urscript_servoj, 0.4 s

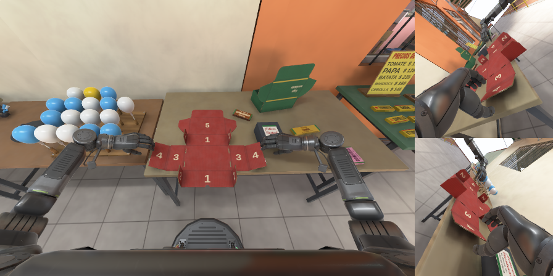R joints 14 41 -1 84 101 -79 -90, 445 -297 80, 30 36 -88, 11 91 41, 63, tips 15 7 125, 21 84 125, 4 85 125, -12 85 121, -28 86 109. L joints 19 50 -16 82 111 -72 -90, 445 295 78, 23 -36 -90, -12 91 -39, 62, tips 15 -8 125, 21 -84 125, 4 -85 125, -12 -85 122, -28 -86 109. Torso joints 325. Base. Head 0 50. Camera 77 0 632, 63 0 -78, 0 -100 0
servoj([0.2422, 0.7184, -0.0260, 1.4676, 1.7599, -1.3710, -1.5789]) # right
rq_move(89) # right
set_thumb([0.015, 0.007, 0.125]) # right
set_index([0.021, 0.084, 0.125]) # right
set_middle([0.004, 0.085, 0.125]) # right
set_ring([-0.012, 0.085, 0.121]) # right
set_little([-0.028, 0.086, 0.109]) # right
servoj([0.3257, 0.8696, -0.2789, 1.4348, 1.9327, -1.2487, -1.5709]) # left
rq_move(91) # left
set_thumb([0.015, -0.008, 0.125]) # left
set_index([0.021, -0.084, 0.125]) # left
set_middle([0.004, -0.085, 0.125]) # left
set_ring([-0.012, -0.085, 0.122]) # left
set_little([-0.028, -0.086, 0.109]) # left
set_torso([0.325])
set_base([0.000, 0.000, 0.0000])
set_head([-0.0011, 0.8732])

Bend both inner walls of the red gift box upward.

servoj([0.2397, 0.6916, 0.0070, 1.3855, 1.8285, -1.4149, -1.6950]) # right
rq_move(124) # right
set_thumb([0.015, 0.014, 0.125]) # right
set_index([0.021, 0.078, 0.125]) # right
set_middle([0.004, 0.077, 0.125]) # right
set_ring([-0.012, 0.078, 0.121]) # right
set_little([-0.028, 0.079, 0.109]) # right
servoj([0.2907, 0.8377, -0.2286, 1.3623, 2.0180, -1.2827, -1.7187]) # left
rq_move(125) # left
set_thumb([0.015, -0.014, 0.125]) # left
set_index([0.021, -0.078, 0.125]) # left
set_middle([0.004, -0.077, 0.125]) # left
set_ring([-0.012, -0.078, 0.122]) # left
set_little([-0.028, -0.079, 0.109]) # left
set_base([0.000, 0.000, 0.0003])
set_head([0.0006, 0.8703])
